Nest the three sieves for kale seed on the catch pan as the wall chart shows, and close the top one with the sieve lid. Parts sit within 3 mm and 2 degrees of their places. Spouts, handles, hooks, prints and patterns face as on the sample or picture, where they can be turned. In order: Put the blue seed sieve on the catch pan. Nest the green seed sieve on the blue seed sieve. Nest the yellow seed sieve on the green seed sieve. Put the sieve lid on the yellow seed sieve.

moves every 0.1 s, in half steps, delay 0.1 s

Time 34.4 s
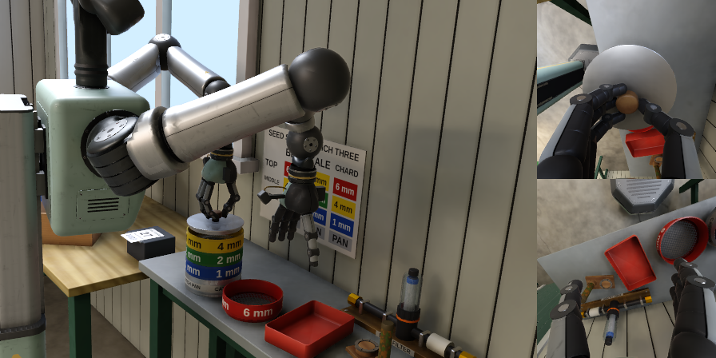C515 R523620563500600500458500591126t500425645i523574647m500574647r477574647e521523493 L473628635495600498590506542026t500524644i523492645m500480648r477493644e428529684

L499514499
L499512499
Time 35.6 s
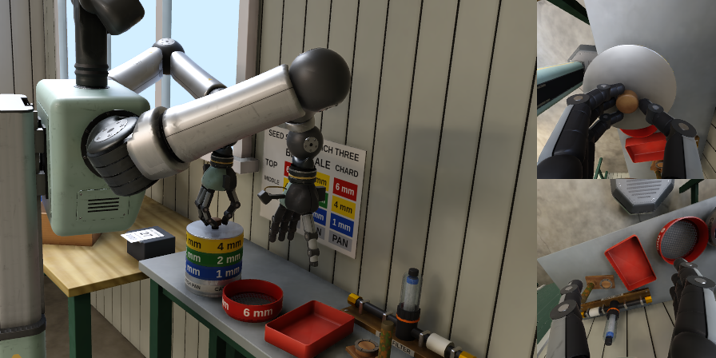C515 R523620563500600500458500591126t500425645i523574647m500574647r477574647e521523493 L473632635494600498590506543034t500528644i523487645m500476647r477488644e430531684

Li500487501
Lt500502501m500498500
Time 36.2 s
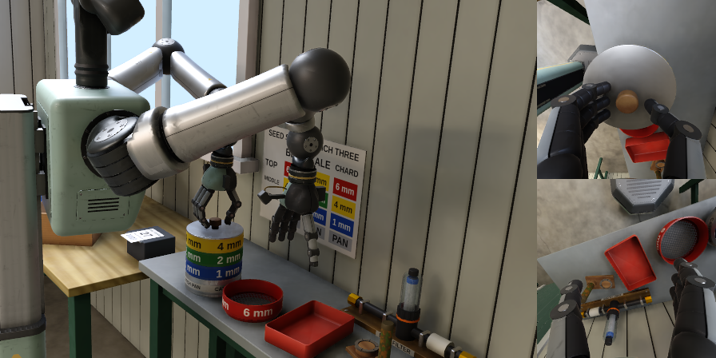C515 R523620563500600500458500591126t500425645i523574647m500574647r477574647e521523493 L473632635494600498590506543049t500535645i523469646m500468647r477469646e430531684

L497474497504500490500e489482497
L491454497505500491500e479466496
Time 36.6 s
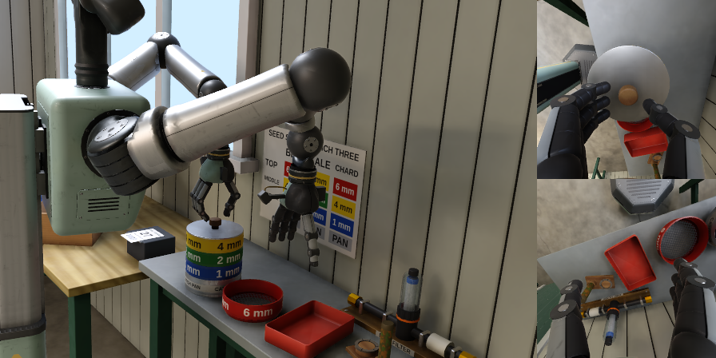C515 R523620563500600500458500591126t500425645i523574647m500574647r477574647e521523493 L473627635499600501590501543048t500533645i523469646m500468647r477468646e427527684

L453428494500500500500e442450497
L443434496e433448495
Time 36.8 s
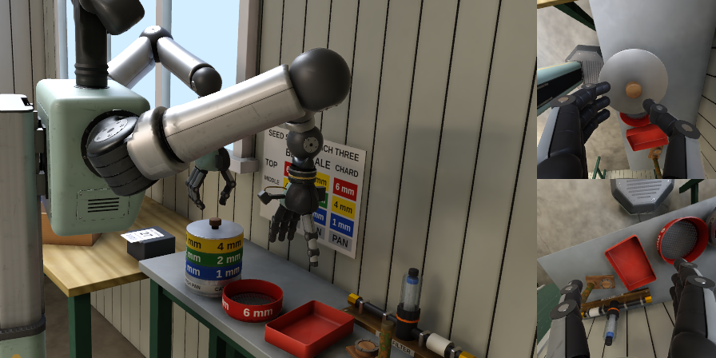C515 R523620563500600500458500591126t500425645i523574647m500574647r477574647e521523493 L469617634499600501590500543047t500533645i523469646m500468647r477468646e423524684

L442440495
L453452494
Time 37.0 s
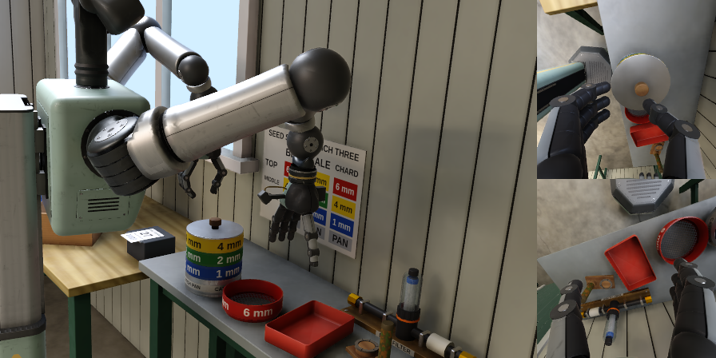C515 R523620563500600500458500591126t500425645i523574647m500574647r477574647e521523493 L462610634500600501590500543047t500533645i523469646m500468647r477468646e414517684

L470468494e482514513
L482480496e514556529
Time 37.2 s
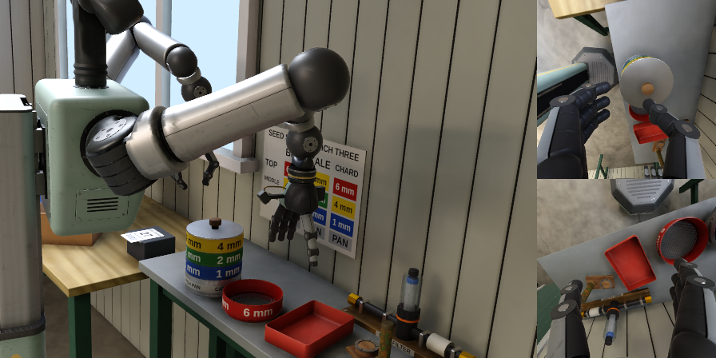C515 R523620563500600500458500591126t500425645i523574647m500574647r477574647e521523493 L457605633500600501591500543047t500533645i523469646m500468647r477468646e408516684

L492488500e519556526
L496496502e510528512
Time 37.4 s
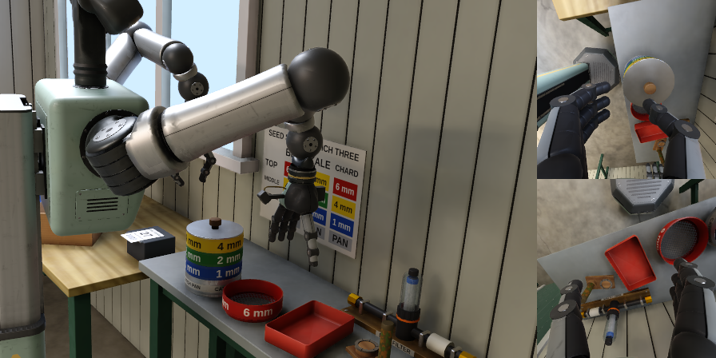C515 R523620563500600500458500591126t500425645i523574647m500574647r477574647e521523493 L456603633499600501590500543047t500533645i523469646m500468647r477468646e409521687

hold
hold
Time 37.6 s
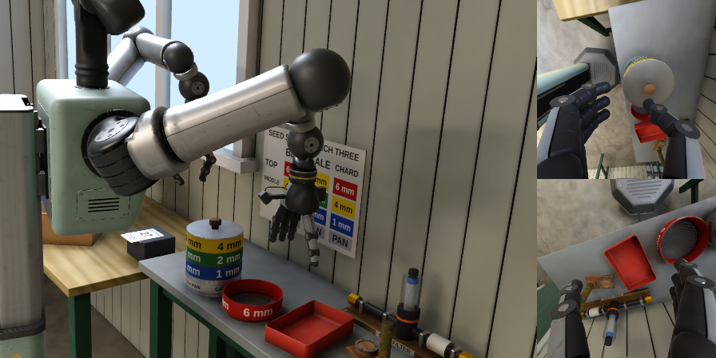C515 R524620563500600500458500591126t500425645i523574647m500574647r477574647e521523493 L456603634499600501590500543047t500533645i523469646m500468647r477468646e410525689

hold
hold
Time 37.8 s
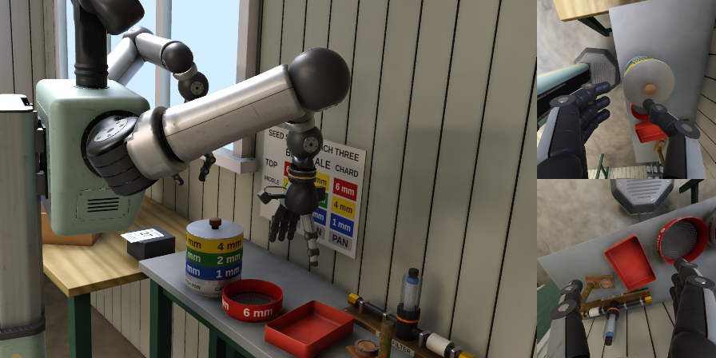C515 R523620563500600500458500591126t500425645i523574647m500574647r477574647e521523493 L456603633499600501590500543047t500533645i523469646m500468647r477468646e410525689

hold
L500500497
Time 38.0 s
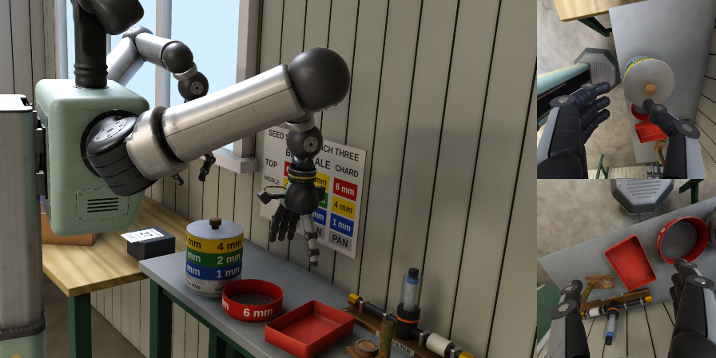C515 R523620563500600500458500591126t500425645i523574647m500574647r477574647e521523493 L456603633499600501590500543047t500533645i523469646m500468647r477468646e410525689

hold
hold
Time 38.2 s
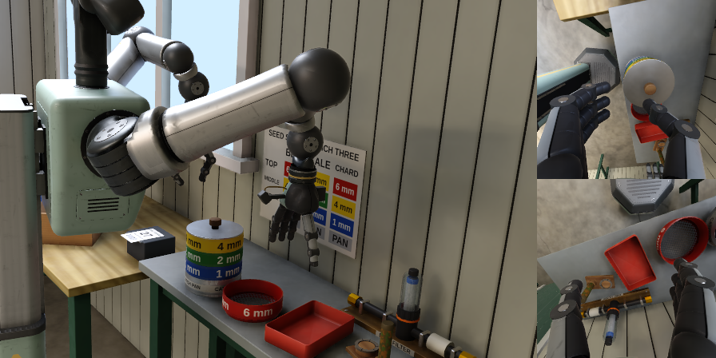C515 R523620563500600500458500591126t500425645i523574647m500574647r477574647e521523493 L456603633499600501590500543047t500533645i523469646m500468647r477468646e410525689

hold
hold
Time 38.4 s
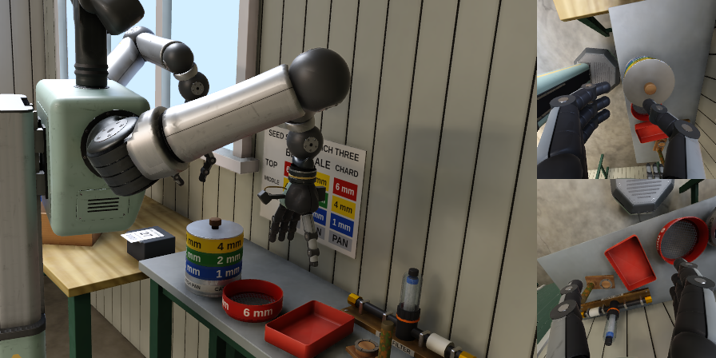C515 R523620563500600500458500591126t500425645i523574647m500574647r477574647e521523493 L456603633499600501590500543047t500533645i523469646m500468647r477468646e411524689

hold
hold
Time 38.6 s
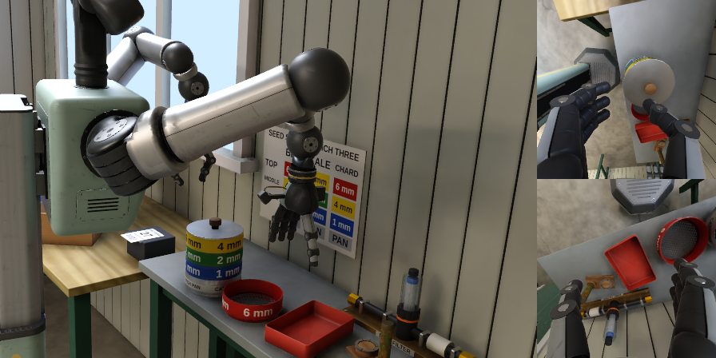C515 R523620563500600500458500591126t500425645i523574647m500574647r477574647e521523493 L456603633499600501590500543047t500533645i523469646m500468647r477468646e411524689

hold
hold
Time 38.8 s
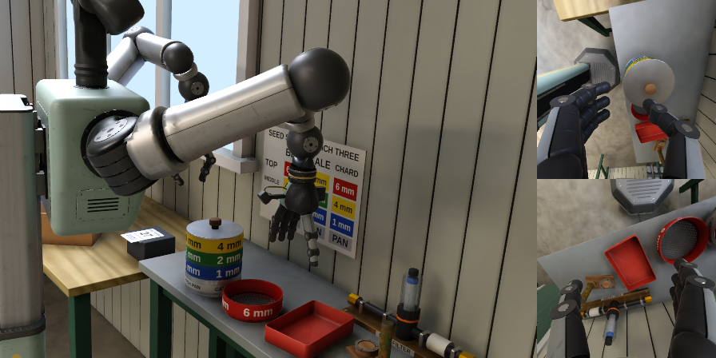C515 R523620563500600500458500591126t500425645i523574647m500574647r477574647e521523493 L456603633499600501590500543047t500533645i523469646m500468647r477468646e411524689

hold
hold
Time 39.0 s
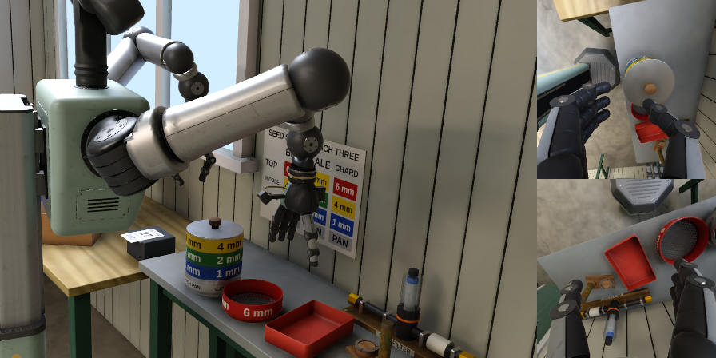C515 R523620563500600500458500591126t500425645i523574647m500574647r477574647e521523493 L456603633499600501590500543047t500533645i523469646m500468647r477468646e411524689

done
